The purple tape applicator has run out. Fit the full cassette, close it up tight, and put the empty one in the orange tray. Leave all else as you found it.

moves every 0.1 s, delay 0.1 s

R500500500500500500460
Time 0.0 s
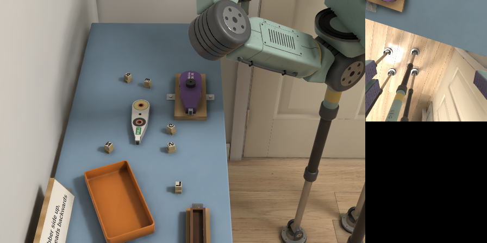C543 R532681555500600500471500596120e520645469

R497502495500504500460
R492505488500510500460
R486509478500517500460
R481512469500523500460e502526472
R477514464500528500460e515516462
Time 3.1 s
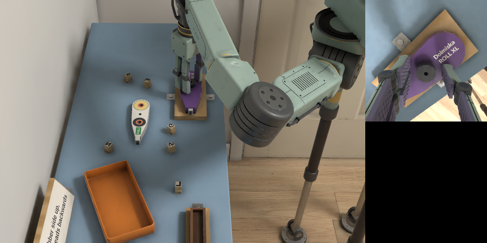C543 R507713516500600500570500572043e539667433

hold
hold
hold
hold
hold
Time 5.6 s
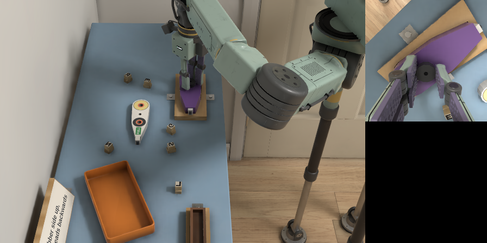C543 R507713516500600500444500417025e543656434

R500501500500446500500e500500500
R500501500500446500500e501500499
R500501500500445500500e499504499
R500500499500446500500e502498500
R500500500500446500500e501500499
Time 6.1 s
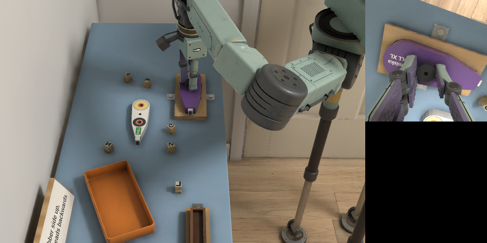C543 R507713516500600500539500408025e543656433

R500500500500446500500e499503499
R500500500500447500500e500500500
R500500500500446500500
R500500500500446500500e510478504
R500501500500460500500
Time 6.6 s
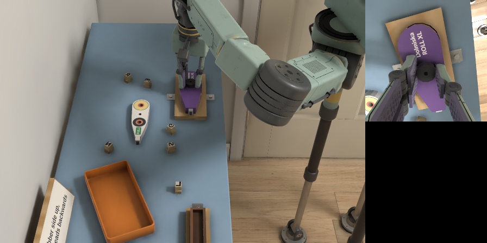C543 R507713516500600500599500484025e545654434

R500501500500482500500
hold
hold
R500501500500500500510
hold
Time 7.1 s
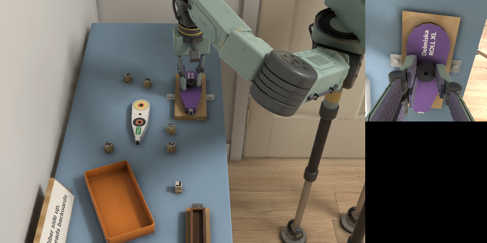C543 R507713516500600500600500510025e547649435

hold
R500500500500501500500
R500499500500506500500
R500499500500525500500
R500500500500544500500
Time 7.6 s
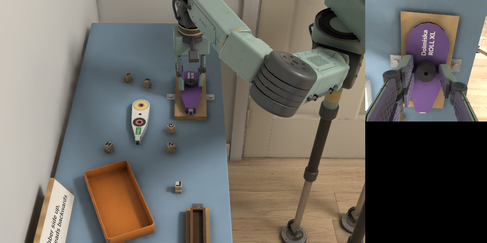C543 R507713516500600500600500502035e547649435

R500501500500552500500e487528495
R500500500500554500500
R500500500500554500500
R500500500500553500500
R500500500500554500500
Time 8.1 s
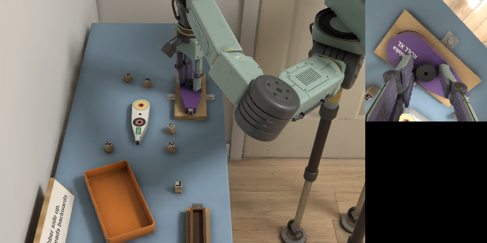C543 R507713516500600500558500419035e541662433

R500500500500554500500e496509500
R500500500500554500500e500501499
R500500499500555500500e501498500
R499500500500555500500e500499500
R499500500501555500500e501499500
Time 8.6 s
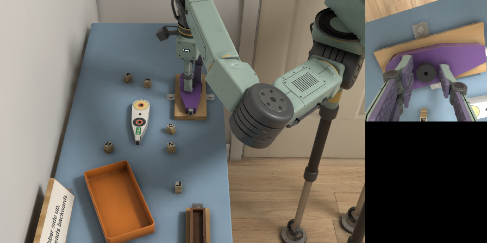C543 R507713516500600500462500407035e539667433

R500500500501554500500e500501500
R500500500500555501500e500500500
R500500501500554501500e499501500
R500500501500553500500e500499500
R500500500500553500500e500500500
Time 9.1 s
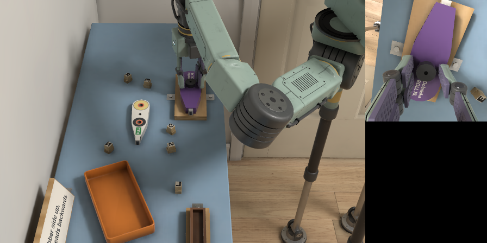C543 R507713516500600500402500481035e539667433

R500499500500555500500e500499500
R500499500500554500500e500499500
R500500500500554500500e500499500
R500500500500555500500e500501499
R500500500501554500500e500500501
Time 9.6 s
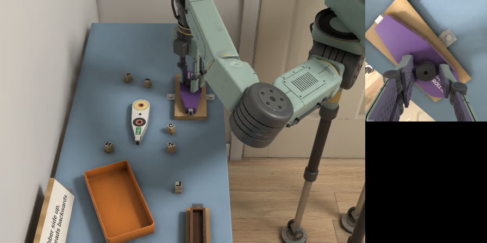C543 R507713516500600500432500573035e539667433

R500500500500554500500e500500500
R500500500500554500500e500499500
R500500501500553500500e500500499
R500500500500548500500e501497500
R500500500500531500500
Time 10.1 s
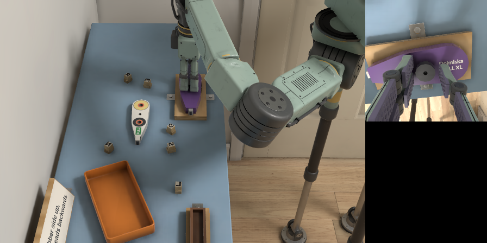C543 R507713516500600500524500597035e538667433

hold
R500500500500502500500
hold
hold
R500500500500499500485
hold
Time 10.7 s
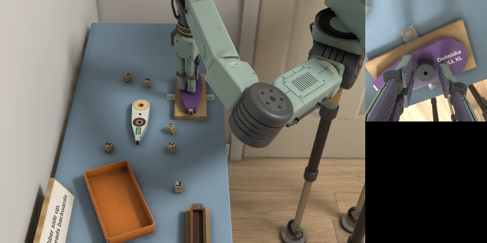C543 R507713516500600500541500591035e538667433

hold
hold
hold
hold
R500500500500495500500
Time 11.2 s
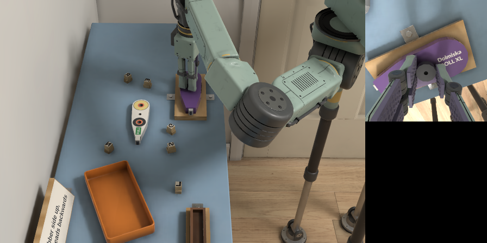C543 R507713516500600500541500591025e538667433

R500500500500476500500e507486499
R500500500500457500500
R500500500500447500500
R500500500500445500500
R500500500500445500500e505489501
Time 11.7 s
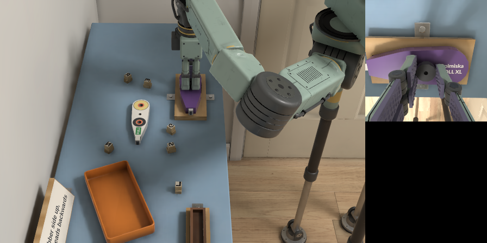C543 R507713516500600500489500599025e542659433

R500500500500445500500e501499500
R500500500500445499500e499502500
R500500500500447499500e498504500
R500500500500445500500e500500500
R500500500500446500500e500500500
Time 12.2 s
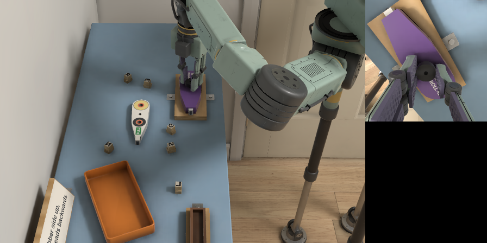C543 R507713516500600500410500543025e543657433

R500500500500445500500e501498500
R500500500500446500500e499502500
R500500500500445500500e502497500
R499500500500445500500e500500500
R499500500500445500500e500501499
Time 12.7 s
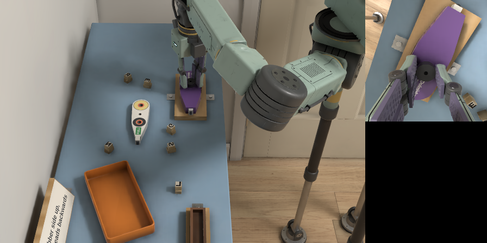C543 R507713516500600500415500448025e544656433

R500500500500445500500e500502499
R500501500500446500500e499504499
R500501500500445500500e501499499
R500500500501446500500e501500499
R500500500501445500500e502499499
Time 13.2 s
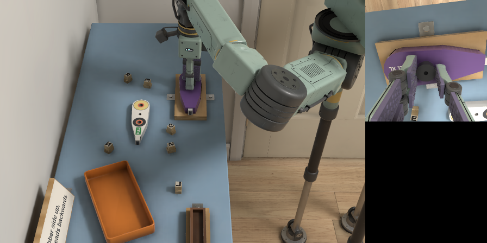C543 R507713516500600500498500400025e543656434

R500501500500445500500e499503499
R500501500500444500500e502497500
R500500500500446500500e501500499
R500501500500445500500e503494500
R500501500500445500500
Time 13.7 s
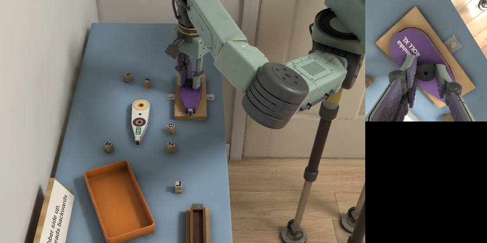C543 R507713516500600500584500445025e544656434

R500501500500450500500e508484503
R500501500500471500500
hold
hold
R500501500500500500510
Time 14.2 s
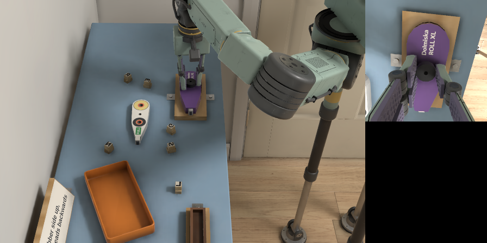C543 R507713516500600500600500509025e546650435

hold
hold
hold
hold
R500500500500514500500e495510497
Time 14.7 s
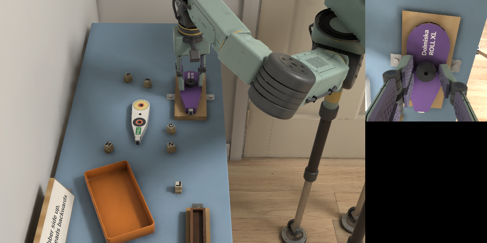C543 R507713516500600500600500510035e546650435

R500500500500536500500
R500500500500550500500
R500500500500554500500e488527497
R500500500500554500500
R500500500500554500500
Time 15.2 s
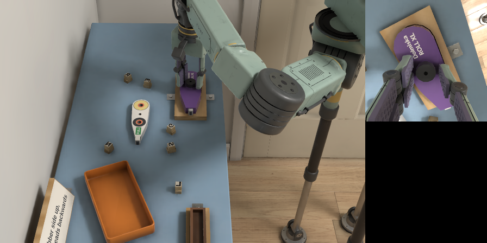C543 R507713516500600500585500448035e542660433

R499500500500554500500e496510499
R500500500500554500500
R500500500500554500500e500499500
R500500500500554500500e500499500
R500500499500553501500e503496499
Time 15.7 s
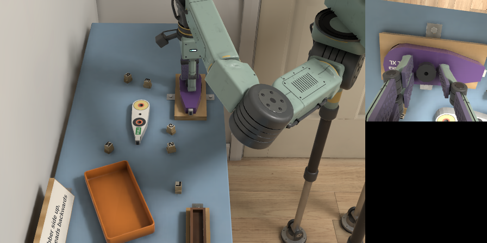C543 R507713516500600500500500400035e539667433

R500500500501554500500e500503499
R500500500500554500500e500499500
R499500501500555500500e498503500
R499500500500555501500e501498500
R500500500500555500500e499502500
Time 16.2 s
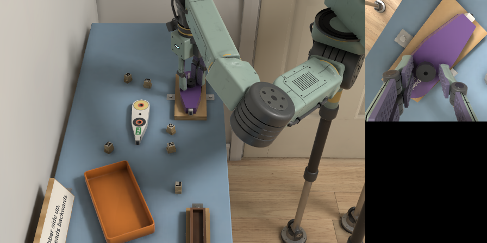C543 R507713516500600500416500446035e539667433

R500500500500554500500e501497500
R500500501501555500500e499503500
R500500500500554500500e500499500
R500500500500554500500e499502500
R500500500500553500500e501497500
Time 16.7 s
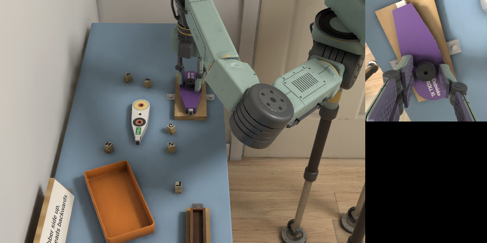C543 R507713516500600500410500543035e539667433

R500500500500554500500e499502500
R500500500500555501500e501498500
R500500501501555500500e499503500
R501500500500555500500e501497500
R501500500500554500500e499502500
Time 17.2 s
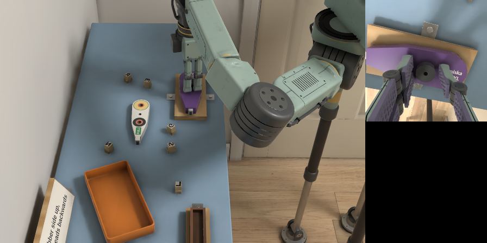C543 R507713516500600500487500599035e539667433

R500500500500540500500
R499500500500518500500
hold
R500500500500500500500
hold
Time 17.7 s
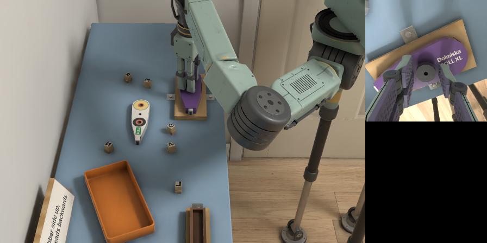C543 R507713516500600500543500590035e538669433

R500500500500500500485
hold
hold
hold
hold
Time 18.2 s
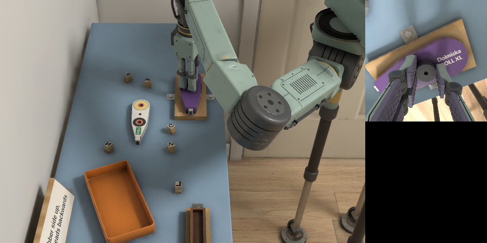C543 R507713516500600500543500590026e538669433

hold
hold
R500500500500486500500
R500500500500464500500
R500500500500450500500
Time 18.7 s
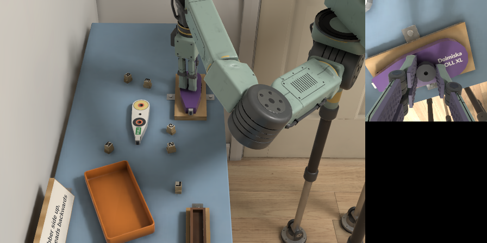C543 R507713516500600500529500596025e538668433

R500500500500447500500
R500500500500446500500e512472503
R500500500500446500500e506485502
R500500500500446500500e504492501
R500500500500445499500e500499501
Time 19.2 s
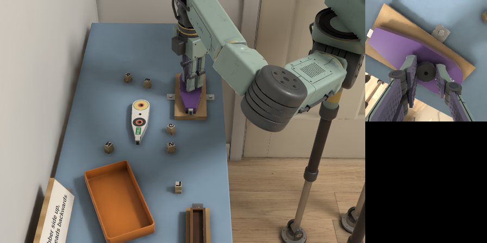C543 R507713516500600500436500577025e543657433

R499500500500445499500e500500500
R499500500500445500500e498503500
R500501500500445500500e502497500
R500501500500446500500e501499500
R500501500500446500500e499503500
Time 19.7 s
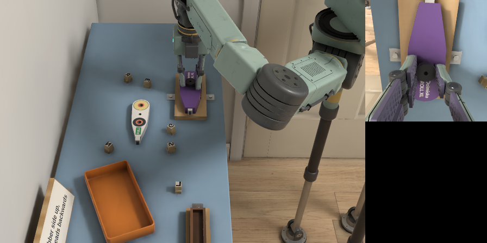C543 R507713516500600500401500486025e544656433

R500501500500446499500e499502500
R500501500500445499500e498504499
R500501500500445500500e501499499
R500501500500446500500e500501499
R500501500500446500500e501500499
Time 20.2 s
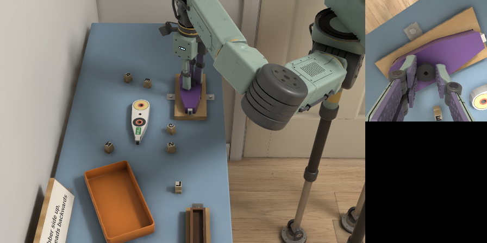C543 R507713516499600500458500409025e543656433

R500501500500445499500e499503499
R500501499500445500500e502498499
R500501500500445500500e501500498
R500501500500445500500e500501499
R500501500500446500500e500500500
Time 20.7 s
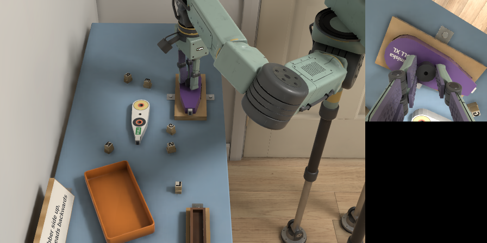C543 R507713516500600500554500416025e544656433

R500501500500445500500e500500500
R500501500500445500500e501498500
R500501500500445500500
R500501500500459500500
R500501500500481500500
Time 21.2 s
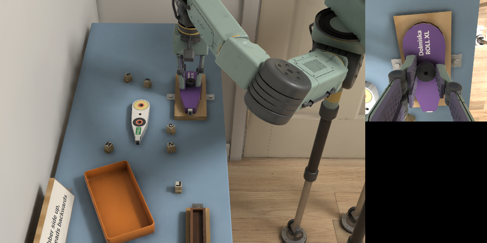C543 R507713516500600500600500499025e545653434

hold
hold
R500501500500500500510
hold
hold
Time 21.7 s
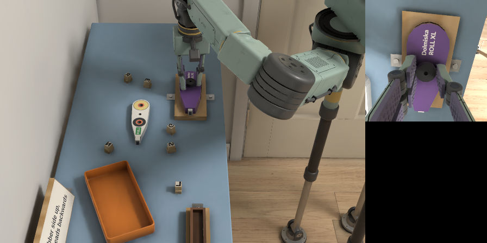C543 R507713516500600500600500509029e546651435

hold
R500500500500506500500
R500500500500525500500e493516496
R500500500500544500500
R500500500500553500500
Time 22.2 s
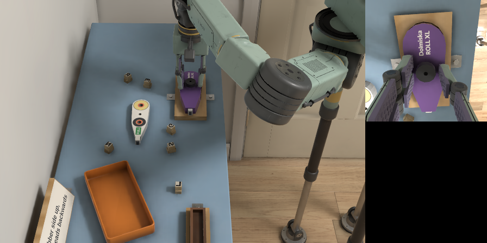C543 R507713516500600500599500485035e545653434

R500500500500555500500
R500500500500554500500e488527499
R500500499500555500500e491521500
R500500499500555500500e497508500
R500499500500554500500e499501500
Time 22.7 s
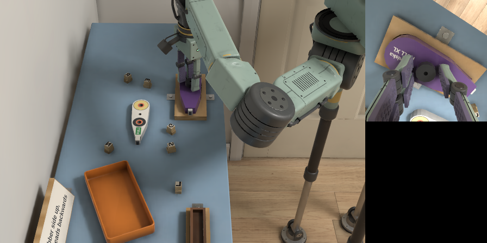C543 R507713516500600500540500408035e539666433

R500500500500555500500e500499500
R499500500500555500500e500499500
R500500500500554501500e501499500
R500500501501555501500e500502500
R500500500500554500500e500500500
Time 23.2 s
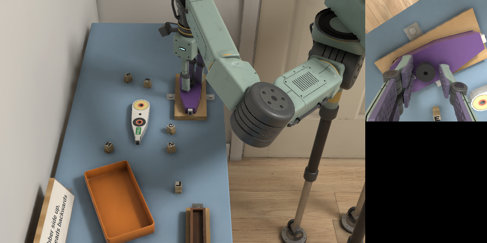C543 R507713516500600500443500418035e539666433

R499500500500555500500e499501500
R500500500500554500500e500500500
R500500500500554500500e499502500
R500500500500555500500e500499500
R500500501500554500500e500500499
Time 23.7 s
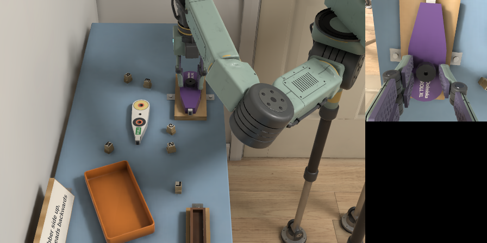C543 R507713516500600500400500505035e539667433

R500500500500554500500e500500500
R500500500500555500500e500500500
R500499500500554500500e500499500
R500500501500555500500e499501500
R500500501500554500500e500500499
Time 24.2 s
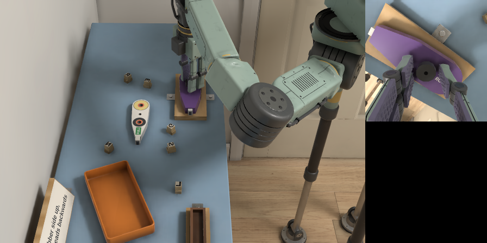C543 R507712516500600500451500587035e539667433

R500500500500555500500e500501499
R500500500500555500500e501499499
R500500500500549500500
R500500500500529500500
R500500500500510500500
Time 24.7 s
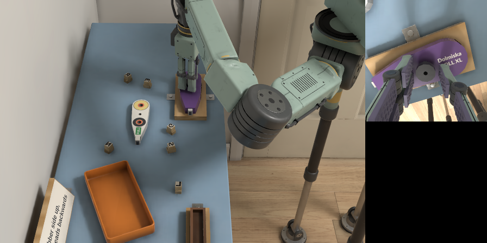C543 R507712516500600500541500591035e538668433

hold
R500500500500500500500
hold
R500500500500500500485
hold
hold
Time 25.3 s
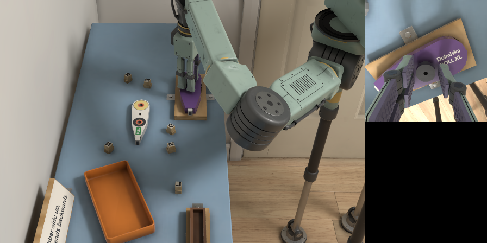C543 R507712516500600500545500590031e537669433

hold
hold
hold
R500500500500495500500
R500500500500475500500
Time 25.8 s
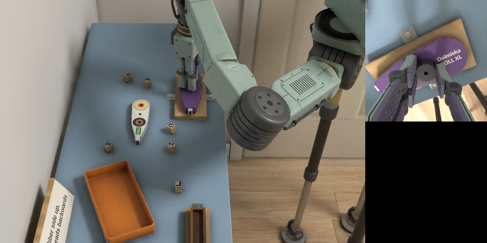C543 R507712516500600500544500590025e537669433

R500500500500456500500e510478499
R500500500500447500500
R500500500500446500500
R500500500500446500500
R499500500500446500500e505489501
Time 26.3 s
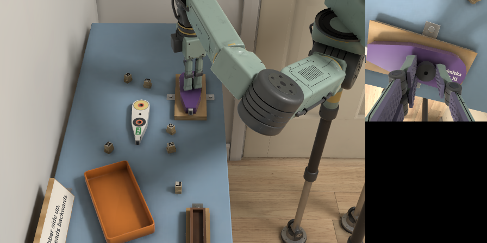C543 R507712516500600500462500592025e542659433

R499500500500446500500e501499499
R499500500500446500500e500501499
R500500500500445500500e499503499
R500500500500446500500e501499500
R500500500500446500500e500500500
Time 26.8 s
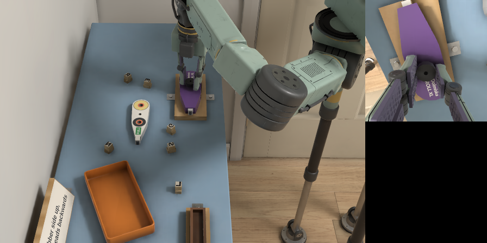C543 R507712516500600500402500518025e543657433

R499500500500445500500e501498500
R499500500500446500500e499502499
R500500500500445500500e500502499
R500500500500446500500e500502499
R500500500500446500500e501498500
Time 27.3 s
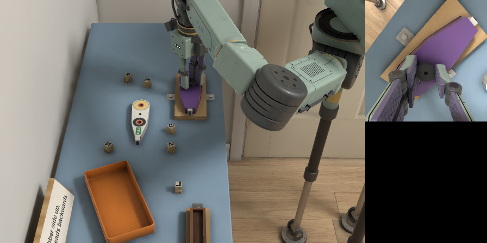C543 R507712516500600500433500426025e543656433

R500500500500446500500e501498500
R500500500500445500500e500502499
R500500500500445500500e501500499
R500501500500446500500e499503499
R500501500500445500500e502498499
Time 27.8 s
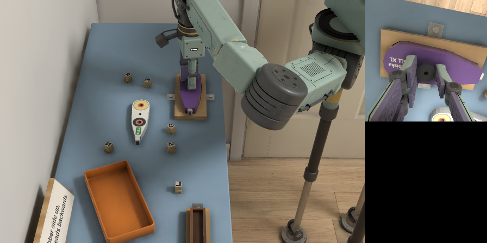C543 R507712516500600500527500404025e543656434

R500500500500446500500e501500499
R500500500500445500500e501500499
R500500500500445500500e500501499
R500500500500445500500
R500500500500450500500e508482503
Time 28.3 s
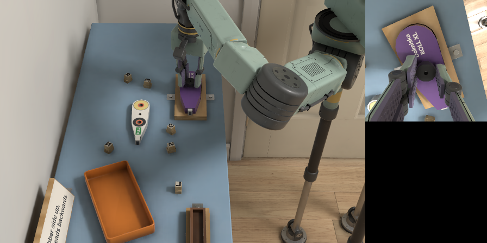C543 R507712516500600500596500471025e544656434

R500501500500470500500
R500501500500489500500
hold
hold
R500501500500501500510
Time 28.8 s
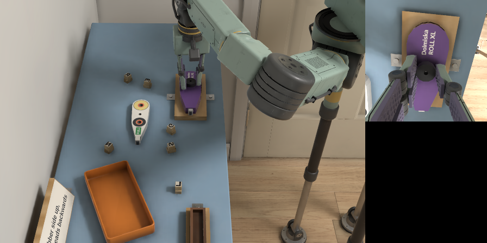C543 R507712516500600500600500509025e546651434

hold
R500500500
hold
R500500500500505500500
R500500500500525500500
